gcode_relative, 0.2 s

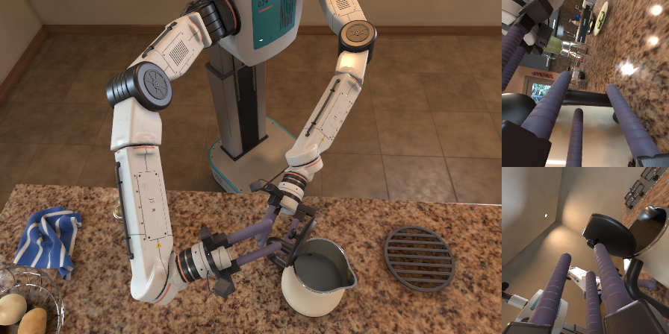R 663 -516 276, 35 93 12, 91 -31 -26, 44. L 640 -500 130, 40 -90 -16, -51 -7 -86, 66. Camera 840 -680 896, -44 32 -84, 65 76 -5

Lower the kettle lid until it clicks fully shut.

T1 G91 G1 X1.3 Y3.3 Z0.6
T2 G91 G1 X2.5 Y-5.6 Z-1.7
